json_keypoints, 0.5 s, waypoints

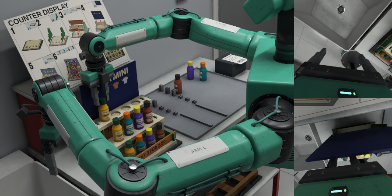R 676 -31 236, -2 1 -100, -42 -91 0, 34. L 617 344 259, 0 0 -100, 0 -100 0, 110. Base. Camera 35 1181 939, 32 -83 -46, -94 -32 -8
{"right": {"points": [677.5, -32.6, 356.3, 687.0, -6.5, 236.4, 664.2, -56.0, 236.2]}, "left": {"points": [617.6, 344.4, 378.8, 617.4, 279.5, 258.7, 617.4, 409.5, 258.8]}, "base": [0.0, 0.0, 0.000]}

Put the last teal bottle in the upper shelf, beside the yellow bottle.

{"right": {"points": [639.1, -85.4, 408.7, 653.3, -61.9, 288.7, 621.6, -106.2, 288.7]}, "left": {"points": [617.2, 344.4, 378.9, 617.0, 279.6, 258.8, 617.0, 409.6, 259.0]}, "base": [0.1, 0.0, 0.000]}
